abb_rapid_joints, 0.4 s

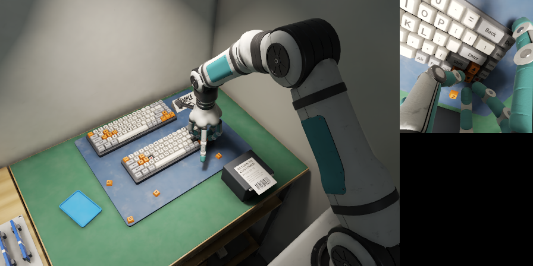R joints 11 47 91 -4 45 110, 618 -124 54, -6 -4 -100, -47 -88 7, 16, tips 0 -17 146, 96 -31 142, 10 14 146, -8 12 145, -98 -32 141. Torso joints 764. Base. Camera 107 382 895, 48 -45 -75, -63 -77 5
MoveAbsJ [11.3,47.1,91.2,-4.3,44.7,109.7], vmax, fine, tool0;
g_MoveTo 16.0;
Set_thumb [0.0,-16.9,145.6];
Set_index [95.7,-31.1,141.6];
Set_middle [10.0,13.6,145.8];
Set_ring [-8.2,11.6,144.7];
Set_little [-98.3,-31.8,141.2];
Set_torso [763.5];
Set_base [0.0,0.0,0.0];

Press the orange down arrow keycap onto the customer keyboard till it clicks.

MoveAbsJ [12.6,45.1,94.0,0.0,40.9,105.3], vmax, fine, tool0;
g_MoveTo 17.4;
Set_thumb [0.0,-17.4,146.4];
Set_index [104.7,-34.1,136.6];
Set_middle [10.0,13.6,146.8];
Set_ring [-9.2,12.6,145.7];
Set_little [-105.3,-33.8,136.2];
